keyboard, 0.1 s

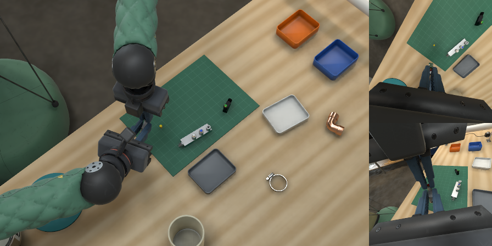R -139 1077 539, 34 45 82, 92 -1 -38, 11. L -131 1055 558, 0 100 0, 91 0 -41, 6. Camera 1201, -4 89 45, 100 4 0

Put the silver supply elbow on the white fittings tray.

R> x11 L> e6 x6
